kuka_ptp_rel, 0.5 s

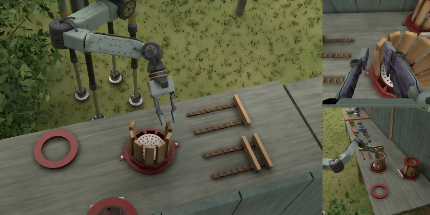R joints 75 103 -79 113 57 -67 -111, 838 -185 984, 78 -26 -57, -33 -94 -3, 30. Torso joints 577. Base. Camera 1361 -658 2058, -44 37 -82, 59 81 5

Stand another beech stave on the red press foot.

PTP_REL {A1 -12.06, A2 -2.33, A3 4.24, A4 -8.49, A5 1.43, A6 -10.12, A7 31.82}
